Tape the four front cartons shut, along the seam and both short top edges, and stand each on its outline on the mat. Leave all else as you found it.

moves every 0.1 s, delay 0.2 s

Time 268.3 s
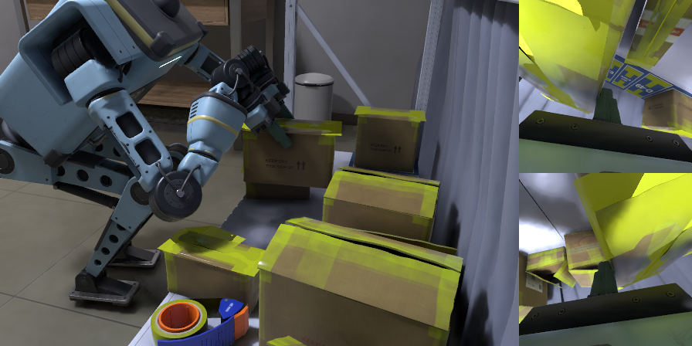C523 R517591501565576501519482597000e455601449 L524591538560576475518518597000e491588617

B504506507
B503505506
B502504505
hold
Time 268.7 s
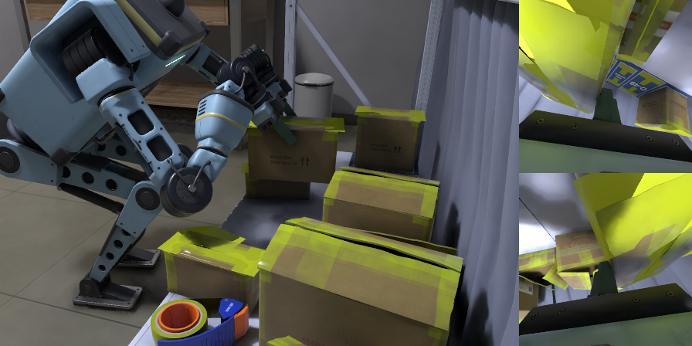C523 R520591507565576503517482597000e460601454 L527591544560576476515518597000e491588623

hold
B501501502
B502503504
B503506507
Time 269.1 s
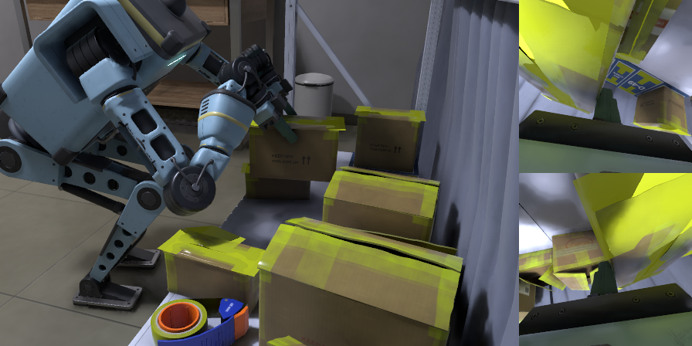C523 R521591509565576503516482597000e461601456 L527591546560576477515518597000e491588625

B504507509
B504508510
B504508509
B504507509
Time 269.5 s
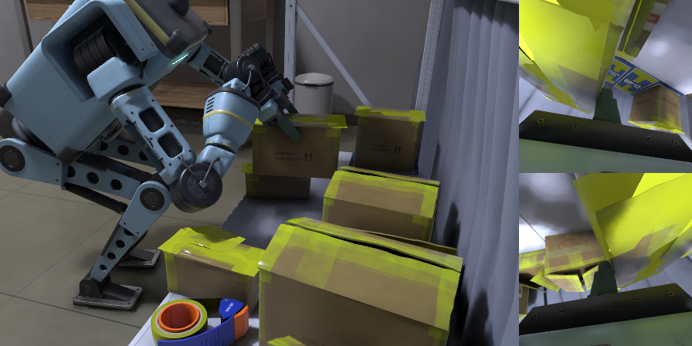C523 R524591514565576505514482597000e465601459 L529591551561576478512518598000e491588629

B504506508
B503504505
B501502502
hold
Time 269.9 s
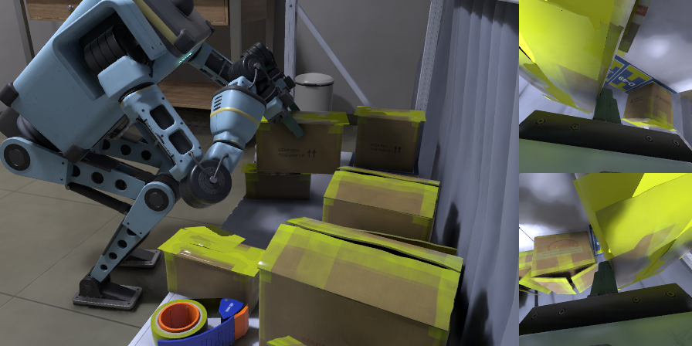C523 R526591521564576507511482598000e469601465 L531591558561576480510518598000e491588635

hold
hold
R513499517501502500500 L514499506499504500500
R526499528501505500500 L529499516499506500500
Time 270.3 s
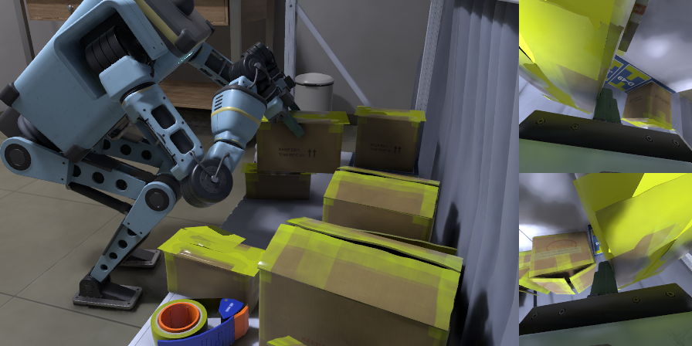C523 R527591521564576507511482598000e470601465 L531591558561576480510518598000e491588636

R530499533501506500500 L535499519498507500500
R530498533501506499500 L535498518498507500500
R530498534501506499500 L534497518498507499500
R531498534502506499500 L534498518498508499500
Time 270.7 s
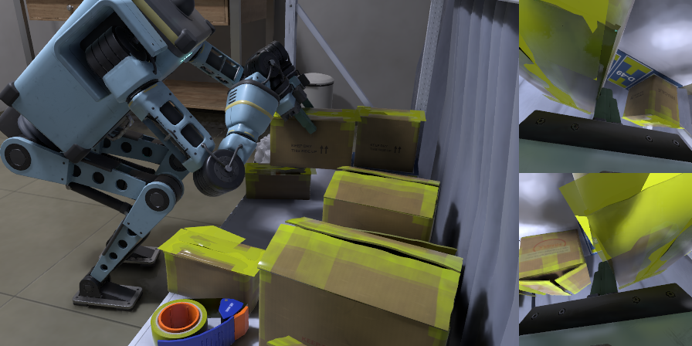C523 R537591530564576501520483597000e476599475 L543591567559577476517518597000e490585644

R530498534502506499500e517484532 L534498517498508500500e501487514
R530498533501505499500 L533498516499508500500
R529499530501504499500 L532499515498507500500
R528502525502504499500 L531500512498507500500
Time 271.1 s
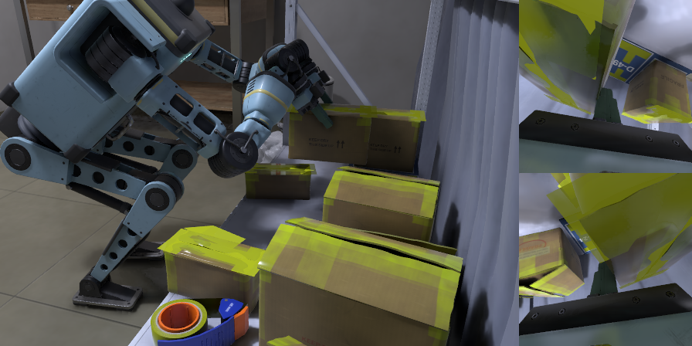C523 R551591542564576494530482594000e483593488 L559591577557577470526518595000e489580652

R528505519502503499500 L531502508498506499500
R528508513501502499500 L529505504498505500500
R527511508 L527508500499503500500
R526513502501501500500 L526511496499502500500
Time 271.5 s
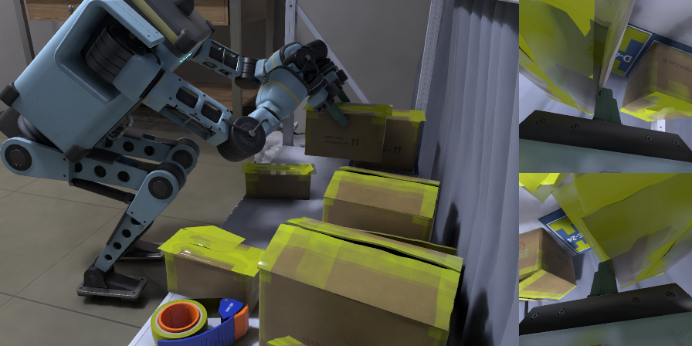C523 R563593549564576490535482592000e488587499 L574593584554576465534518592000e491576654

R525516495501500500500 L525515490
R525519490e504496494 L524518486
R524521486501498499500e504498490 L522521482499499499500
R524522483501497499500 L521523479499498499500
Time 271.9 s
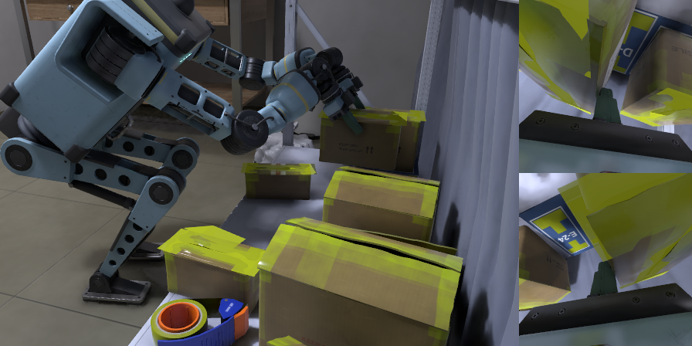C523 R574600548564576490536482591000e490584501 L586599583553577463536519591000e495576647

R523523482501497500500 L521524478500497500500
R522523482500497500500 L520524478500497500500
R518520485 L516522481
R513517490501498499500 L512519485499499500500
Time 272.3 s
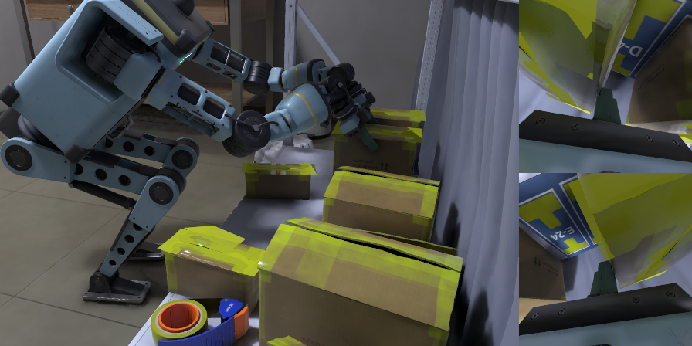C523 R584610540564576492533481593000e491583497 L596610575555576466532518593000e499577635

R508514495 L507515490
R503512499 L502512494
R500507502 L500508497
L499502497500500500500
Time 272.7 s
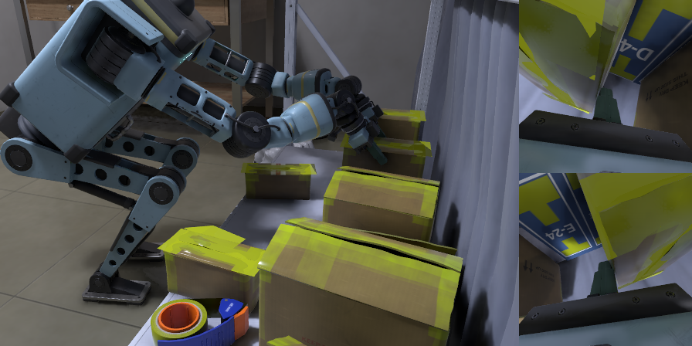C523 R589618536565576494531481593000e491583496 L600618570555576466531519593000e502577625

hold
hold
hold
R499492498 L501493502499500500500
R498483493 L503483506
